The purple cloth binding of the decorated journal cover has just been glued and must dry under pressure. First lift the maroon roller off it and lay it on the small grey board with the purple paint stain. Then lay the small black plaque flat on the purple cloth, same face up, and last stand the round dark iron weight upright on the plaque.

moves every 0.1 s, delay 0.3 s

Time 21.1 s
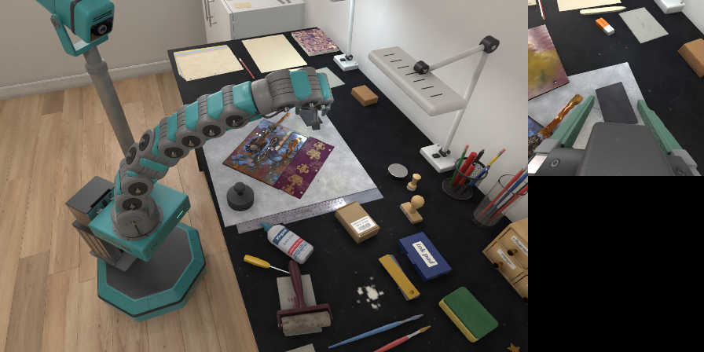C549 R544685488505579561600500491080e481635432

hold
R499500500500500500460
R499500500500500500460
R500500500499500500460
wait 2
R499500500500500500460
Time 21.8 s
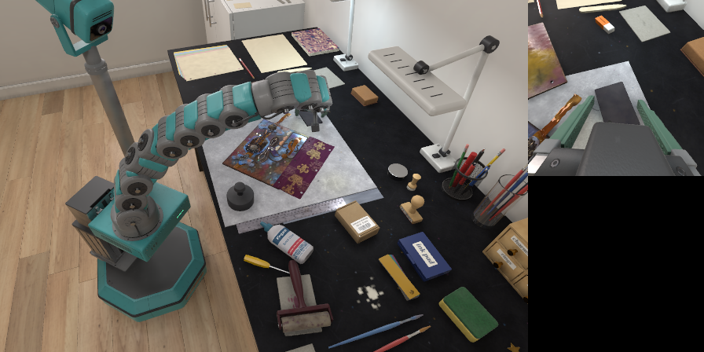C549 R544686489506578562600500491080e481636432

R498500500500500500490
R498500500500500500490
R498497500500500500490
R497492499500500500490
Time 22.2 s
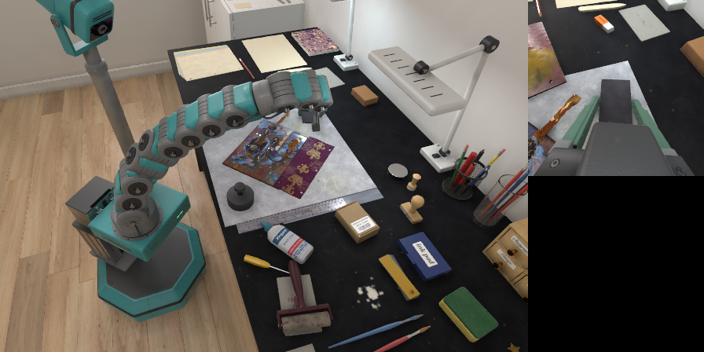C549 R544686489506579561600500491059e481636432

R496482496
R494472491500501500500
R492473480500504501500
R493483464501507501500
